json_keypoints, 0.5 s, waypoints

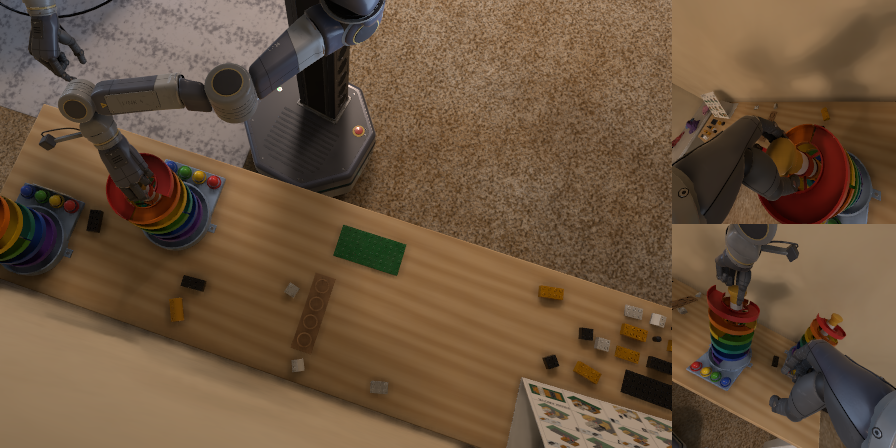R 430 -336 1090, 2 27 -96, 97 23 8, 23, tips 15 21 124, 15 73 125, 6 44 74, -10 40 66, -22 39 60. L 593 -74 1059, 0 0 -100, -53 -85 0, 46, tips 15 -16 124, 24 -77 125, 6 -77 125, -10 -41 66, -21 -39 60. Base. Camera 674 507 2250, -19 -11 -98, -49 87 0
{"right": {"points": [427.8, -368.5, 1205.6, 409.4, -340.8, 1088.3, 450.7, -331.0, 1091.9], "thumb": [14.7, 20.7, 124.3], "index": [15.0, 72.9, 125.5], "middle": [6.2, 43.8, 74.2], "ring": [-9.7, 40.3, 66.0], "little": [-21.5, 38.7, 59.6]}, "left": {"points": [593.0, -74.3, 1179.0, 574.9, -102.0, 1058.9, 610.3, -45.7, 1059.0], "thumb": [14.8, -16.0, 124.1], "index": [23.6, -77.4, 125.4], "middle": [6.2, -77.4, 125.3], "ring": [-9.9, -40.5, 66.0], "little": [-21.2, -38.8, 59.9]}, "base": [0.0, 0.0, 0.000]}

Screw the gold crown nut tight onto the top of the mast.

{"right": {"points": [427.8, -367.5, 1205.9, 409.4, -339.9, 1088.7, 450.6, -330.1, 1092.2], "thumb": [14.8, 20.3, 124.4], "index": [14.9, 72.7, 125.5], "middle": [6.1, 44.0, 74.5], "ring": [-9.7, 40.4, 65.6], "little": [-21.3, 38.6, 59.5]}, "left": {"points": [593.0, -73.2, 1178.2, 577.6, -97.0, 1058.1, 608.1, -48.6, 1058.2], "thumb": [14.8, -21.0, 124.1], "index": [23.6, -72.4, 125.4], "middle": [6.2, -72.4, 125.3], "ring": [-9.9, -40.6, 65.6], "little": [-20.9, -39.2, 59.5]}, "base": [-0.1, 0.2, 0.000]}
